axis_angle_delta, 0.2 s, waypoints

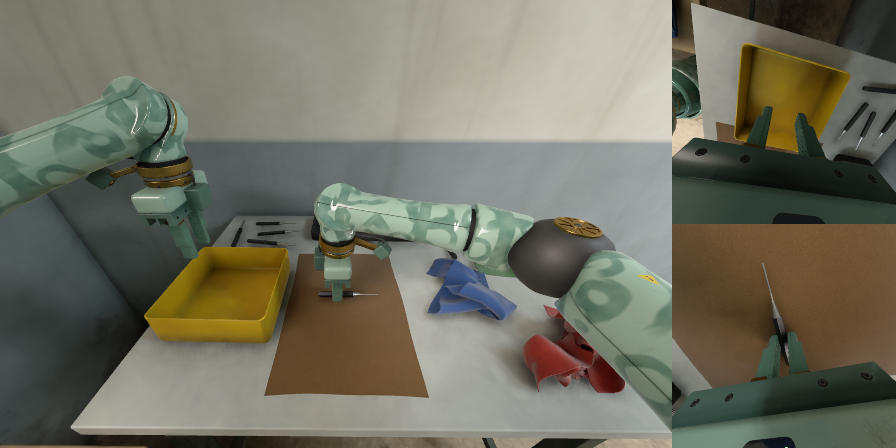R 566 -3 859, 1 0 -100, -100 0 -1, 12. L 552 253 1000, 0 1 -100, 100 0 0, 33. Base. Head 0 32. Camera 226 0 1244, 85 0 -52, 0 -100 0

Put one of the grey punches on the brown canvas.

right position: 0.1 -0.1 -0.2; gripper: 0.9
left position: 0.0 0.0 0.0
base: 0.0 0.0 0.0
head: -0.1 0.0
